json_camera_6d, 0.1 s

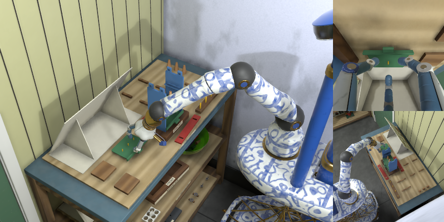R -124 127 1671, -38 50 78, -85 15 -51, 50, tips 0 -33 147, 29 17 147, -28 17 147. Base. Camera 1290, 0 -75 -67
{"arm": {"position": [-0.124, 0.127, 1.671], "rotation": [0.374, 0.851, -0.369, -0.847, 0.151, -0.510], "gripper": 0.050, "thumb": [0.000, -0.033, 0.147], "index": [0.029, 0.017, 0.147], "middle": [-0.028, 0.017, 0.147]}, "base": [0.000, 0.000, 0.000]}

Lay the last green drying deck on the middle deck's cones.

{"arm": {"position": [-0.124, 0.132, 1.676], "rotation": [0.374, 0.851, -0.369, -0.847, 0.151, -0.510], "gripper": 0.050, "thumb": [0.000, -0.033, 0.147], "index": [0.029, 0.017, 0.147], "middle": [-0.028, 0.017, 0.147]}, "base": [0.000, 0.000, 0.000]}
